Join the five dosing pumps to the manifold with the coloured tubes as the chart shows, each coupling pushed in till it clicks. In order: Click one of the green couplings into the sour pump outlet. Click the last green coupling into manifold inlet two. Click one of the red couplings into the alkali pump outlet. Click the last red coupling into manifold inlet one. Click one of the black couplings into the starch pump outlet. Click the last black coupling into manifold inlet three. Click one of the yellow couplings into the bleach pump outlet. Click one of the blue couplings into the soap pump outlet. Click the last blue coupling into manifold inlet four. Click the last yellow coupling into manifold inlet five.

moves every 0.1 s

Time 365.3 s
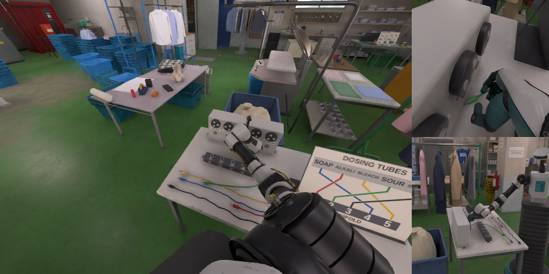C543 R576657396506589545591514462012t518528607i517566608m506544575r490540566l479539560e565615306 E464542

R486489464
R487490465
R491493477
hold
hold
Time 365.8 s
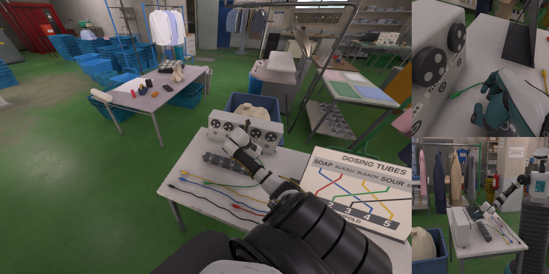C543 R571654385505589545591514462012t518528607i517566608m506544575r490540566l479539560e573617298 E464542

hold
hold
hold
R494502491502490498500
R488505483503479496500
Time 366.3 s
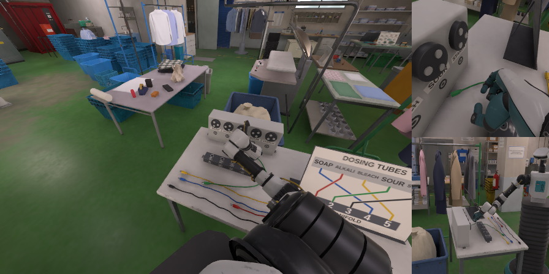C543 R571654384504589546593513467012t518528607i517566608m506544575r490540566l479539560e575617296 E464542

R485507478503474496500
R485505478503473497500
R484505477503473497500
R483505477503473497500
R483504476503473498500
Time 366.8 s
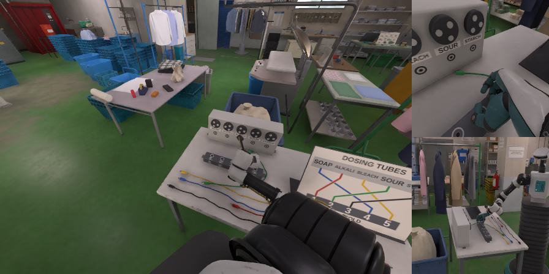C543 R561658371485586548598506520012t518528607i517566608m506544575r490540566l479539560e588615279 E464542

R483503475502473498500
R482503475502473497500
R481503474502474497500
R481502473501474497500
R481501473501473497500
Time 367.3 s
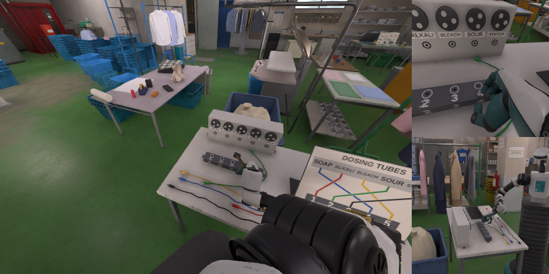C543 R551660357468586539577500564012t518528607i517566608m506544575r490540566l479539560e602603268 E464542

R480501473500473497500
R479501473499473497500
R479502474497474496500
R481503476496477495500
R487509485497485497500
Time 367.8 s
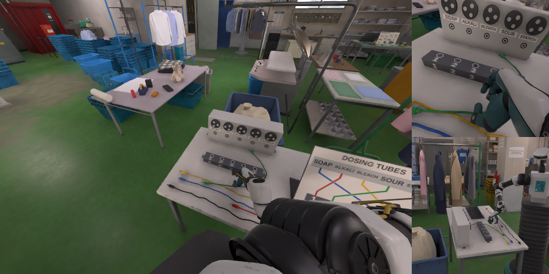C543 R541661343461590519541499591012t518528607i517566608m506544575r490540566l479539560e610588269 E464542

R493514494498493499500
R497511499
hold
hold
hold
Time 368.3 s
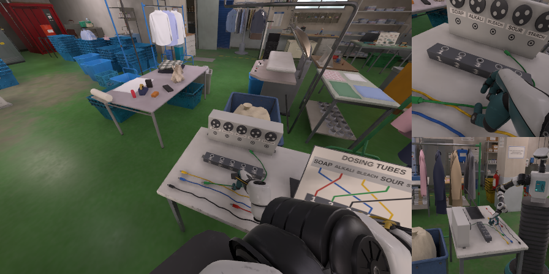C543 R541665342460590517538500592012t518528607i517566608m506544575r490540566l479539560e608595262 E464542

R498499500
R499501499
R502510499
R506520499
R505521500
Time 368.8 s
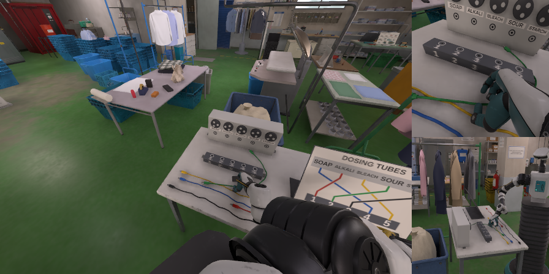C543 R543671342461590517538500592012t518528607i517566608m506544575r490540566l479539560e605599258 E464542

R501516500
R498510500
R498505500
R498501500
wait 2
Rt500505500i500495500
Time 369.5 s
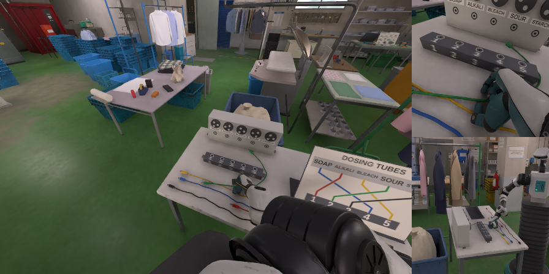C543 R543675342460590517538500592012t517528606i517566608m506544575r490540566l479539560e602604254 E464542

hold
Ri501495500
R499500501i501495500
Ri501495500
Rt499498500i500495500
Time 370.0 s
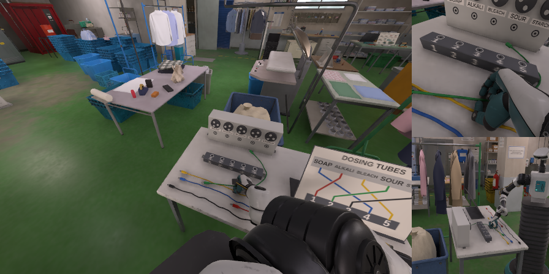C543 R543675342460590517538500592004t518532607i519559608m506544575r490540566l479539560e602604254 E464542

Rt499497500i500495500
Rt500497500i501495500
Ri501495499
Ri501495499
Ri500495499
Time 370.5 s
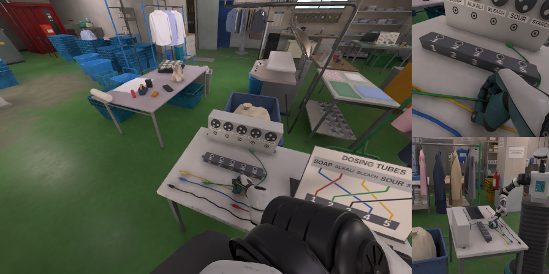C543 R543675342460590517538500592002t518530606i520551607m506544575r490540566l479539560e602604254 E464542

Rt499500500i499500500
Rt499504499i500497498m500500499l500500499
Rt500509497i501494496m500500497r500500497l501500497
Rt500513495i502490493
Rt500512495i502489493m500500497r500500497
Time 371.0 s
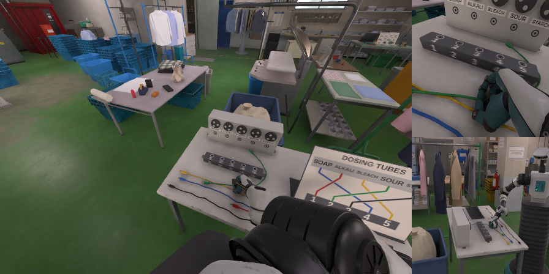C543 R543675342460590517538500592000t519534606i521549607m506544572r490540563l479539557e602604254 E464542

Rm500500497r500500497l501500498
Rt501512494i502488492m500500497l501500498
Rm500500497r500500497l500500498
Rm500500497r500500497l500500498
Rm500500497l500500498
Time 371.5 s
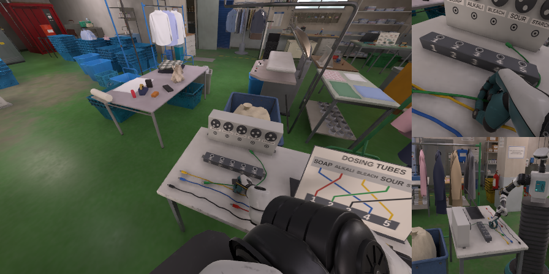C543 R543675342460590517538500592000t518534606i519550608m507544567r490540559l479539554e601604254 E464542

Rm500500497r500501497l500501498
Rm500500497l500501498
R498501501
Rm500501498r499501499l500501499
hold
R499500501r500502499l500501499
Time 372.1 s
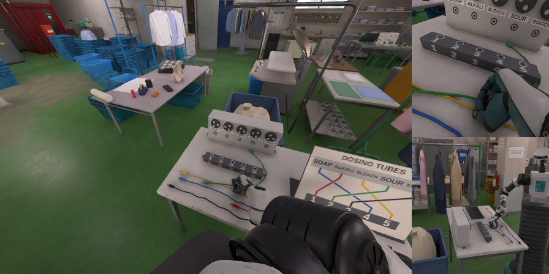C543 R543675342460590517538500592000t518535606i519550608m507545563r490541557l478541551e601605254 E464542

hold
R499497501
R498483505
R495468509t500510495i502489493
R489466513500502499500t500506497i502492495
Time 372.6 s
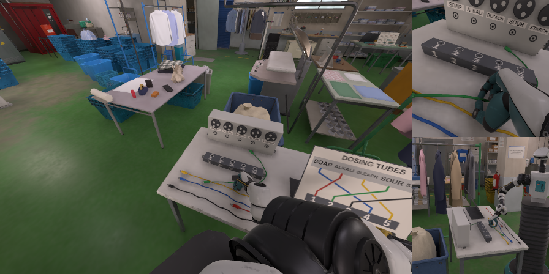C543 R543671344460590517538500592000t518534606i519550608m507545563r490543556l478542551e606598261 E464542

R484472516500505499500
R481475518500506500500t500505497i501493495
R480475519500506500500
R476478524500506500500
R472485526500505500500
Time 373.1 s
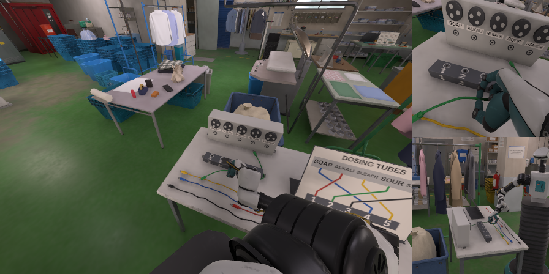C543 R534656354462590521548500588000t519534606i522549608m507545563r490543556l478542551e598608267 E464542

R477500518i498494496
R488516506
R495524500t499506497i498493496
R496526498t499505497i497495496
R497534496i498494496
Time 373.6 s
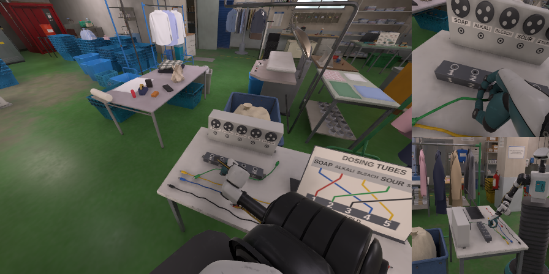C543 R527663359463590521549500587000t518534607i520550608m507545563r490543556l478542551e580624261 E464542

R498539495
R498527495t500506497i502492495
R498510498t500505497
hold
hold
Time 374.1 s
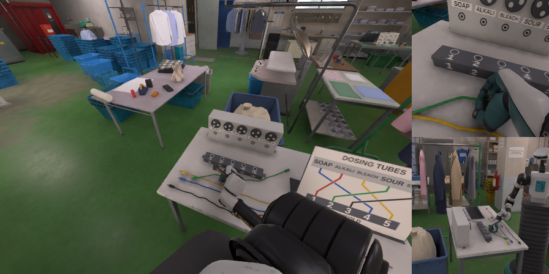C543 R527675357463590521549500587000t518534607i519550608m507545563r490543556l478542551e574628256 E464542

hold
hold
R500498500
hold
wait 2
R498478504500504499500
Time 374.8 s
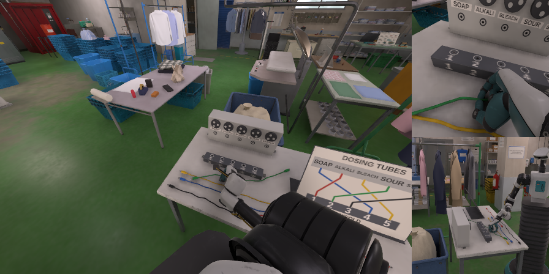C543 R527674357463590521550500587000t518534607i519550608m507545563r490543556l478542551e575627256 E464542

R497458508500508499500
R495452511500513500500t500506497
R493456512500517500500t500507496i502491494
R491457512500519500500t500509495i502490493
R492460511500518500500t500510495i502489493
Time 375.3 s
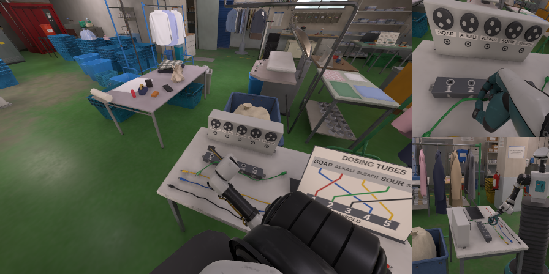C543 R525651363470590531571500570000t518535606i520550608m507545563r490543556l478542551e566631265 E464542

R494474507500512500500t501511494i503488492
R497490503t501512494i503487491
Rt500510494i502489492
R500498500t500507497i502492495
Rt500505497i502493495
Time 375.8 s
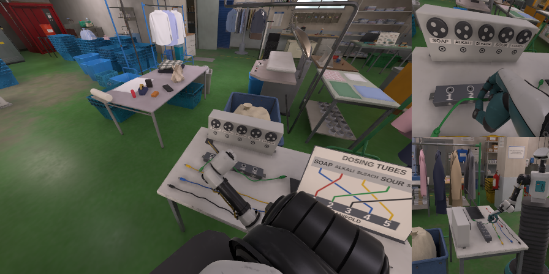C543 R525647365472590533576500565000t518534607i519550608m507545563r490543556l478542551e559633269 E464542

R498497499
R499485498500504499500
R500470496500509499500
R500473498500514500500t500507497i502492495
R501487501500518500500t500508496i502490494
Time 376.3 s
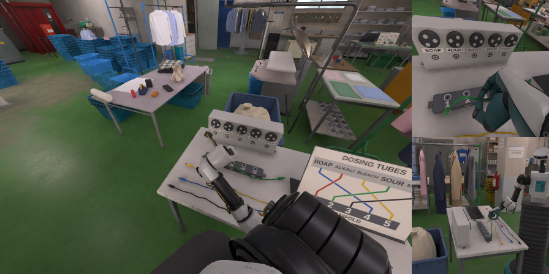C543 R525638364478590537585499553000t518534606i519550608m507545563r490543556l478542551e552634273 E464542

R501497503499519500500t500509495i502489493
R501499503500520500500t500506497i502492495
R501499502500514500500t500505497i501493495
hold
hold
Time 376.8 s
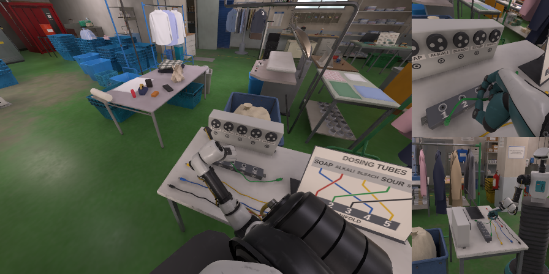C543 R527638366487590541595500532000t518534606i521550608m507545563r490543556l478542551e542635277 E464542

R500498499
hold
hold
hold
R494499494500493500500
R489499488500485500500
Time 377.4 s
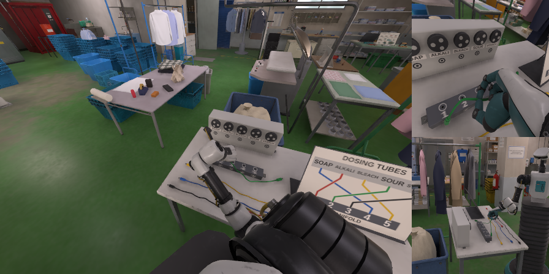C543 R526638365485591540594500535000t518534606i522550608m507545563r490543556l478542551e542635276 E464542

R488499485500482500500
R488499486501482500500
R487500487500481500500
R487500487500481500500
R487499487500482500500
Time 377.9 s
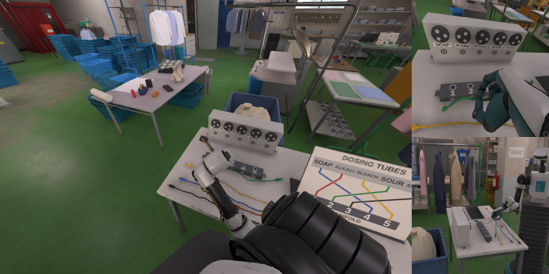C543 R519638358473591533577500564000t519534606i522550608m507545563r490543556l478542551e546636265 E464542

R488501487500483500500
R493511492500488500500
R499521498500493500500
R502526501500496501500
R503527501500497501500
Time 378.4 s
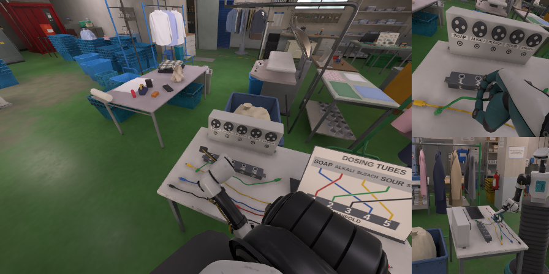C543 R517646355467591526562500578000t519535606i522550608m507545563r490543556l478542551e553635258 E464542

R504528502501498500500
R505528504
R505528504
R506527505
R506526505
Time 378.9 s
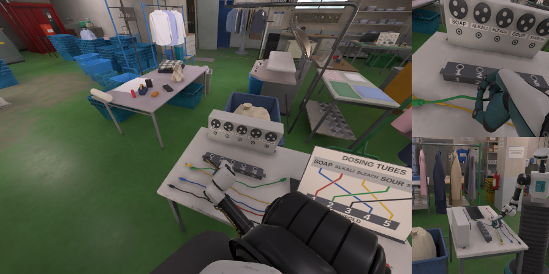C543 R520662357467590526561499579000t519535606i522550608m507545563r490543556l478542551e560633255 E464542

R506524505
R506523504
R505521504
R503513502
hold
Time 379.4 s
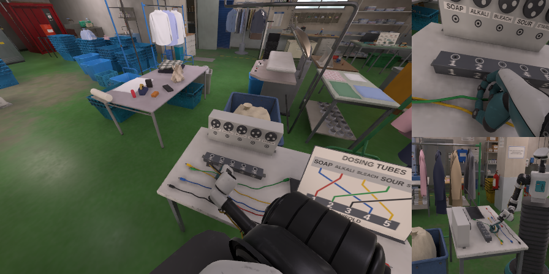C543 R523673359466590527561499579000t519535606i522550608m507545563r490543556l478542551e563633256 E464542

hold
hold
R496495498500495500500
R494492496500490500500
R491494492500486500500
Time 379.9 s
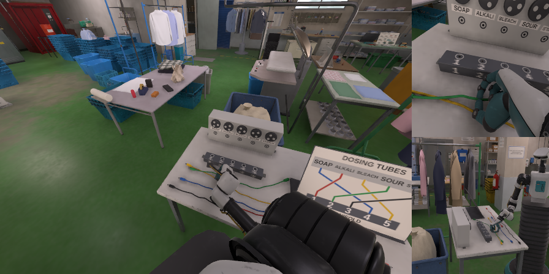C543 R521672358464590523553499585000t519535606i522550608m507545563r490543556l478542551e565632255 E464542

R490497488500484500500
R493499491500489500500
hold
hold
hold
hold
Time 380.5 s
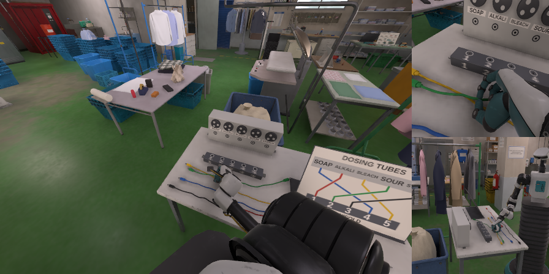C543 R519672355461590519542499591000t519535606i522550608m507545563r490543556l478542551e568630254 E464542

R495501488500495500500
R492502479500491500500
R494501483500493500500
R497499494500497500500
hold
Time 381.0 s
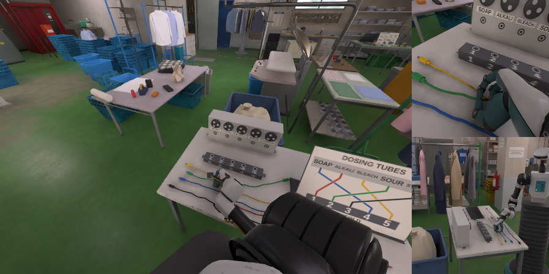C543 R517672349460590515534499594000t519535606i522550608m507545563r490543556l478542551e569630249 E464542

hold
hold
hold
Rt499504498i499494496m500500501r499500501l500500501
Rt499499500i498502499m500499505r500498503l501498502
Rt499494501i497512500m500499509r500498505l501498505
